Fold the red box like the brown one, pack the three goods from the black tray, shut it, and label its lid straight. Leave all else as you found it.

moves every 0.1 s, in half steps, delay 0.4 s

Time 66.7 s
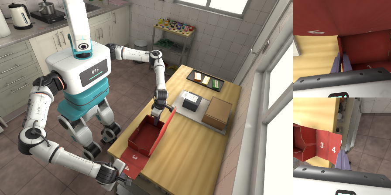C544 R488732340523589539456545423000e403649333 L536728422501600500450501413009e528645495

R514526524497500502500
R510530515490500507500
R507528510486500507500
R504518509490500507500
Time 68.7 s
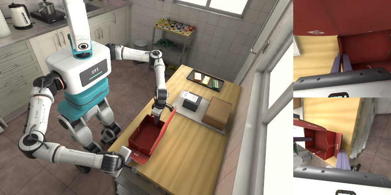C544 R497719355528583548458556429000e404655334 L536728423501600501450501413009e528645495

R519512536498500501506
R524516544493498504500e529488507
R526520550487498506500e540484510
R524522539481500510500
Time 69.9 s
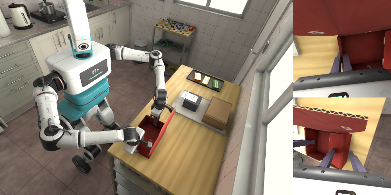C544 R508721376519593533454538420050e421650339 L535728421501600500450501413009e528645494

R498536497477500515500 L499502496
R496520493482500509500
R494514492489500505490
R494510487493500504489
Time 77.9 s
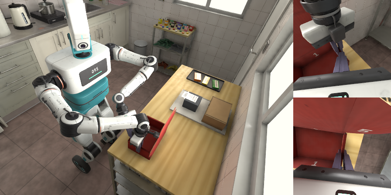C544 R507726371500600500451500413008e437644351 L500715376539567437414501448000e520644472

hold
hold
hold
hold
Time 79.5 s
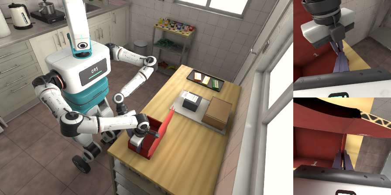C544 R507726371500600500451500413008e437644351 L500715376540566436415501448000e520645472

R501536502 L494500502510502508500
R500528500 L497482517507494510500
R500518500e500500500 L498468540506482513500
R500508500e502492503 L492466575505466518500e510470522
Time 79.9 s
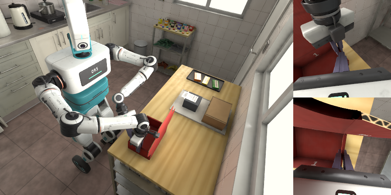C544 R507726371500600499451500413008e437644351 L500715376539567436414501448000e520644472

R500500500e501494502 L485476604505454526500e510476527
R498498501501502502500 L480480619507448529500
R499498506 L480482626508446531500
R499500513500506500500 L482484629508444531500
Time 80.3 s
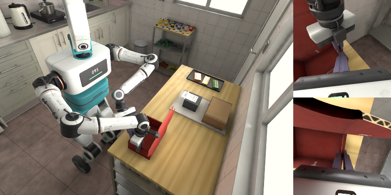C544 R508726371500600499451500413008e437643351 L498711381538572442418497443000e520640474

R500500522500510500500 L487484629508444531500
R500500533500514500500 L499486630508444531500
R501500545500516500500 L514490630508442531500
R503502555500520500500 L523492629508442531500
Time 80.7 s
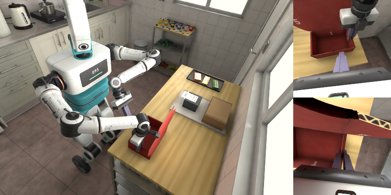C544 R507726372500600500450500414008e437643351 L494705406539583460446485417000e523636481

R503502563500524500500 L530492629508444531500
R504502567500526500500 L533492629508444531500
R506502570500526500500 L532490628508444531500
R505502573500526500500 L528490623507446529500e452512652
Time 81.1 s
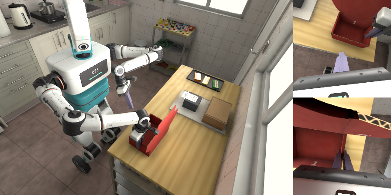C544 R507726379500600500441499419008e439642353 L494702434532593479489482402000e528636498

R505502573500526500500 L525492610508452526500e442510634
R507500572502524499500 L518496582505464518500
R509500568502524499500 L512498547504478509500
R509502561500522500500 L506500520503490505500
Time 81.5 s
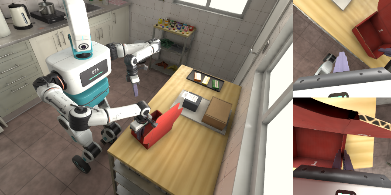C544 R508726394500600499426499432008e444641358 L500699462514599494534489406000e526640532

R508502552500518500500
R506500542502514499500 L501502502
R504500531502512499500
R503502519 L500500500
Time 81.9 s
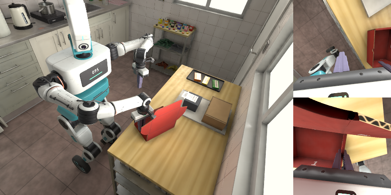C544 R510726410500600499415500448008e451641367 L504698480501600499559499419000e515642554

R502502511500502500500
R501500504500502500500
hold
hold
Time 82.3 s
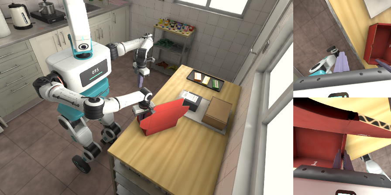C544 R511726419500600500409500459008e454642373 L504698481500600500560500420000e515642554

R502500499500500500523
hold
hold
hold
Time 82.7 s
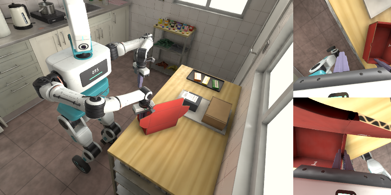C544 R511726421500600500408500460008e455642374 L504698481500600500560500420000e515642554

hold
hold
R499502498
hold
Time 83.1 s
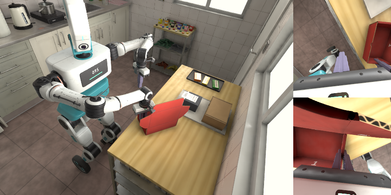C544 R511726421500600500408500460016e455642374 L504698481500600500560500420000e515642554

R497502499
hold
hold
hold
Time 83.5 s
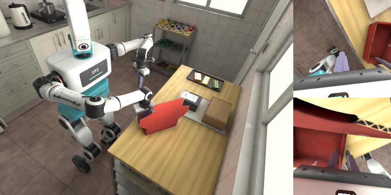C544 R511726421500600500408500460031e455642374 L504698481500600500560500420000e515642554

R500494500
R500476500
R498456501
R496438501
R486428497500502500500e485452488
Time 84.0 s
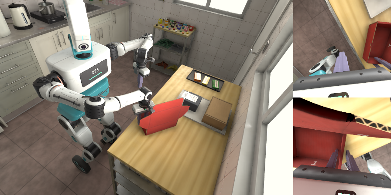C544 R511726421500600500408500460031e455642374 L504698481500600500560500420000e515642554

R462436482500508500500
R432452466500512500500
R408466451501518502500
R393474444501522502500
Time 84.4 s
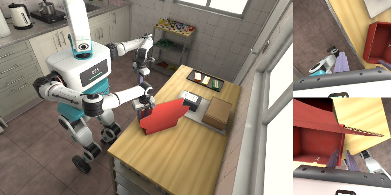C544 R510715421500600500408500460031e454637373 L504698481500600500560500420000e515642554

R388478440499522503500
R385480439499522503500
R386484436499522503500e394482434
R387486434501522502500
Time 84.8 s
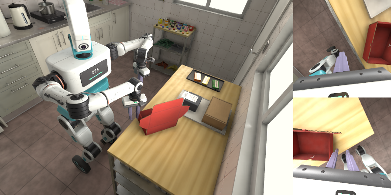C544 R494705412501600500404501471031e444628361 L504698481500600500560500420000e515642555

R387488434499522503500
R389492434499522503500
R401494441501520504500
R419496450501516504500
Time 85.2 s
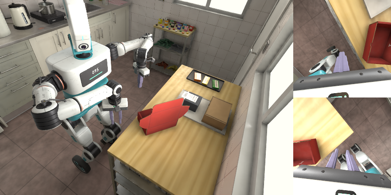C544 R469700398501600500401501487031e422623345 L504698481500600500560500420000e515642555

R450498468499510503500e433510494
R476498485
hold
hold
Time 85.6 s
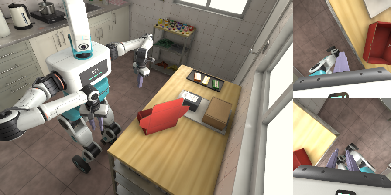C544 R447698384501600500400501503031e393626334 L504698481500600500560500420000e515642555

hold
B500500499
B500500495
B500500489
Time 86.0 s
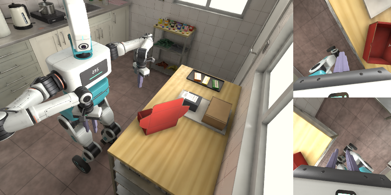C544 R442698381500600500400500506031e384628334 L504698481500600500560500420000e515642555

B500500482
B500500476
R499500498 B500500470
R499500498500502500500 B500500465
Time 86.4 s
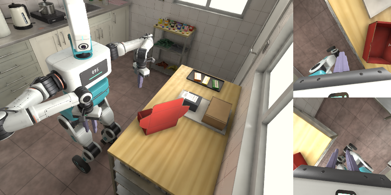C544 R441698381500600500400500507031e383628334 L504698480500600500559500419000e515642554

L499500498 B500500459
B500500454
B500500449
B500500444
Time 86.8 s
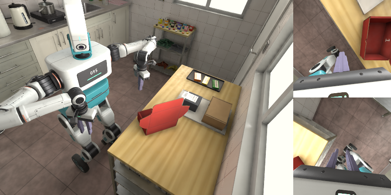C544 R434698379500600500401500515031e374628336 L505698472500600500552500415000e521642546

B500500440
B500500436
R498500501 B500500432
B500500429
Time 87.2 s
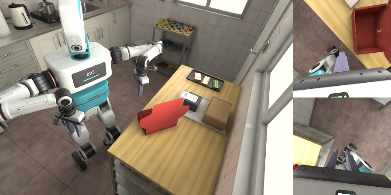C544 R421698376500600500405500530031e356628342 L505698457500600500539500408000e531642529

L499500498 B500500426
B500500423
B500500421
B500500419
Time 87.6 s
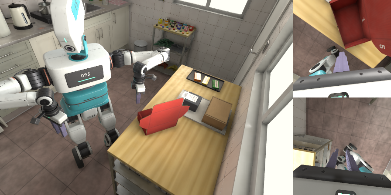C544 R402698375500600500413500549031e332628355 L501698438500600500519500402000e542642503

B500500418
B500500417
B500500417
B500500417
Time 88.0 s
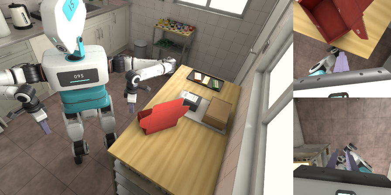C544 R380698379500600500427500568031e308628376 L492698416500600500495500400000e547642471

B500500418
B500500419
B500500420
B500500422
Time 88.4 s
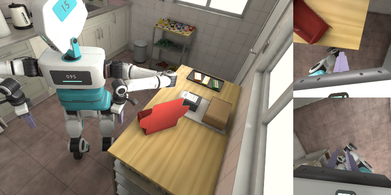C544 R359698389500600500447500585031e288628405 L476698396500600500470500405000e543642435

B500500424
B500500427
B500500430
L502500499 B500500433
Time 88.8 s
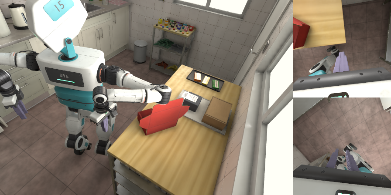C544 R341698404500600500470500595031e277628437 L457698382500600500447500415000e531642402

B500500437
B500500442
B500500446
B500500451
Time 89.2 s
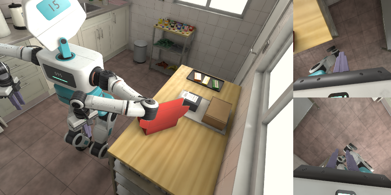C544 R329698421500600500492500600031e274628467 L437698373500600500429500429000e513642376

B500500456
B500500461
B500500467
R499500498 B500500473
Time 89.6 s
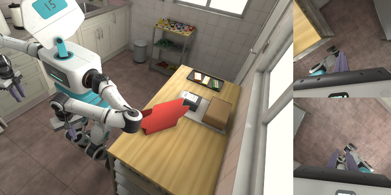C544 R323698435500600500510500600031e276628492 L420698369500600500418500443000e495642358

B500500478
B500500484
R502500499 L503500501 B500500490
hold
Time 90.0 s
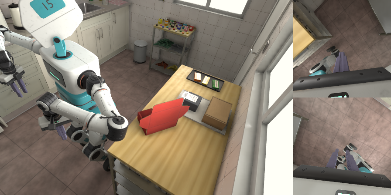C544 R319698446500600500522500598031e281628511 L408698368500600500412500453000e479642347

hold
hold
hold
hold
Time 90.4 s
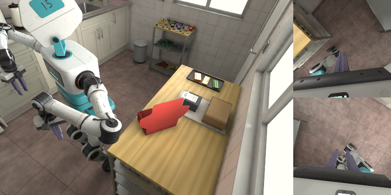C544 R319698449500600500525500597031e283628514 L405698369500600500410500457000e475642345

B494500500
B484500500
B473500501
B462500502
B453500502
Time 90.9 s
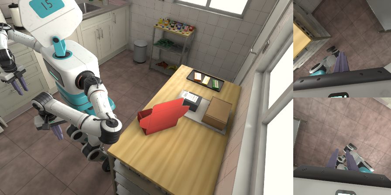C544 R319698449500600500525500597031e283628514 L405698369500600500410500456000e475642345

B446500502
B441500502
B438500502
B436500502
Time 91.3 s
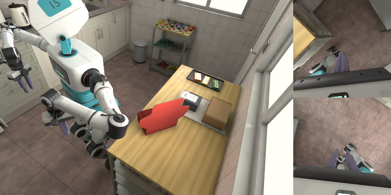C544 R326698456500600501525499597031e290628522 L413698376500600500410500456000e483642353

B436500502
B438500502
B442500502
B448500502
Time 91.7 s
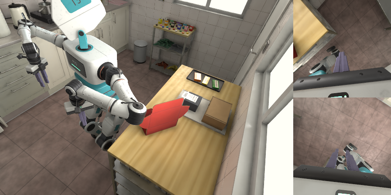C544 R345698474500600501524499597031e308628540 L431698395500600500410500456000e502642372

B456500502
B465500501
B475500501
B486500500
